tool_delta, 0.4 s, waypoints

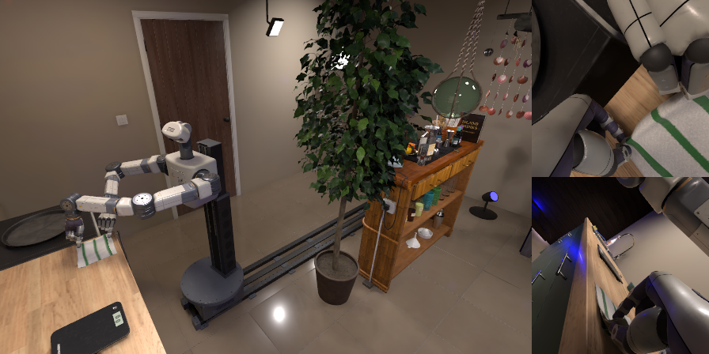R -808 861 1121, 0 76 -65, 49 -57 -66, 0, tips 15 40 123, 17 55 124, 7 45 62, -10 43 56, -22 41 51. L -917 861 1052, 13 80 -59, 50 -56 -66, 0, tips 15 -41 123, 16 -56 124, 6 -45 63, -10 -43 56, -22 -42 51. Base. Camera 1801, -1 44 90, 100 2 0

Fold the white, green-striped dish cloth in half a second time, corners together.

R500500501501500500505t501491501i499508501m500500506r500498508l501498505 L499500500500500500503t501509501i499493501m500501510r500502507l501502507 B499500500
